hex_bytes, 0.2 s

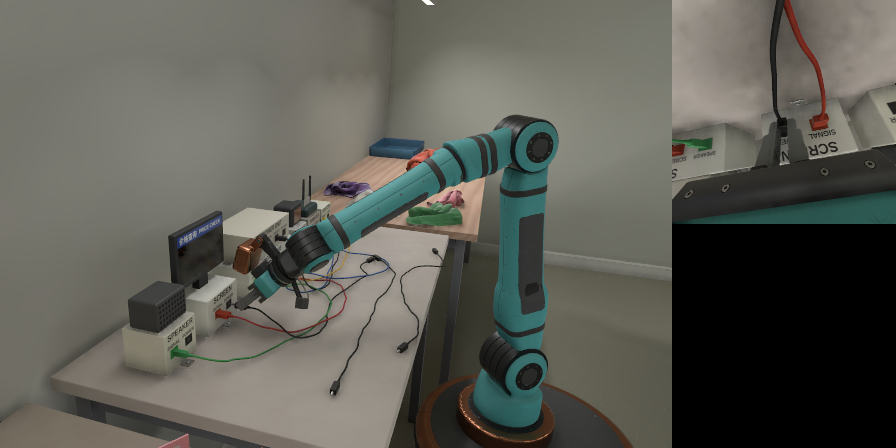R -194 552 1073, -68 70 21, -30 -1 -95, 11. Camera 602, 1 31 95, 100 -4 0

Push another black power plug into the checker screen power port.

7F280C817800800800FF9
